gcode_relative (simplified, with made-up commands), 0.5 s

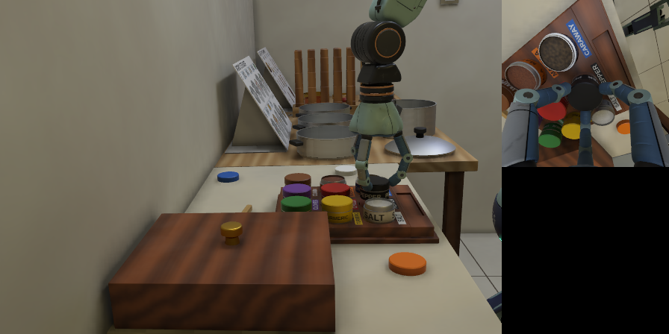R 291 122 77, 0 1 -100, -58 81 0, 47, tips 0 -32 145, 27 16 145, -28 16 145. Base. Camera 299 1046 367, 23 -93 -27, -97 -23 -6

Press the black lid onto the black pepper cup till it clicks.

G91 G1 X0.1 Y0.2 Z-12.1 A0.0 B0.0 C0.0 S48.9
M100 (thumb) 0.0 -32.4 14.2
M100 (index) 39.6 22.5 25.5
M100 (middle) -39.4 22.3 25.0
